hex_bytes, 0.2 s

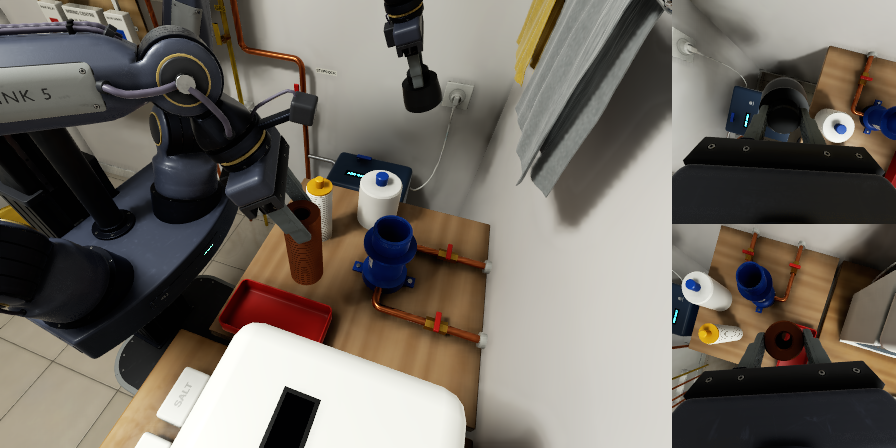R -42 345 317, 44 90 2, 4 0 -100, 53. L 177 327 708, 37 93 4, -16 10 -98, 43. Camera 615, 1 75 66, 100 -2 0

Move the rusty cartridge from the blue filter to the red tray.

5FE8D58307D1814878A387FF8047FD800800800BA4
